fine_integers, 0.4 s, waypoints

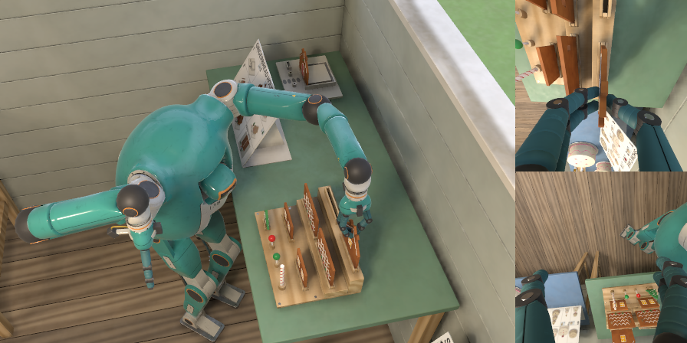R 202 -398 1217, 0 0 -100, -59 81 0, 126, tips 0 -84 140, 12 83 141, -12 83 141. L 599 21 1066, 10 -12 -99, 76 66 0, 5, tips 0 13 146, 12 -9 147, -12 -9 147. Base. Camera 832 -892 2422, -33 55 -76, 87 49 -3
20204,-39784,121742,9772,-29793,41,12610,0,-8440,14023,1151,8294,14128,-1152,8252,14143,59950,2097,106566,12434,27265,-968,466,0,1282,14570,1152,-885,14720,-1152,-902,14703,0,0,0

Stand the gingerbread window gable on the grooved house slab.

20213,-39784,121747,9774,-29792,40,12610,0,-8430,14028,1151,8268,14122,-1151,8259,14135,59961,2019,109104,12437,27269,-966,0,0,-1118,13170,1151,1015,13720,-1151,998,13703,-13,18,3
